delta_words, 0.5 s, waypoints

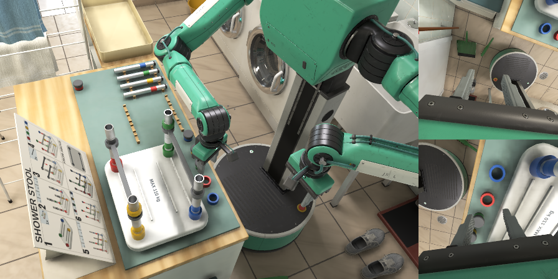R 74 943 650, 0 100 0, -63 0 -78, 52. L 301 804 477, 0 100 1, -52 -1 85, 50. Base. Camera 1906, 7 78 62, 100 -8 0

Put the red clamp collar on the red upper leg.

R right 2 down 98 tipaway 0 L right 0 B500500500
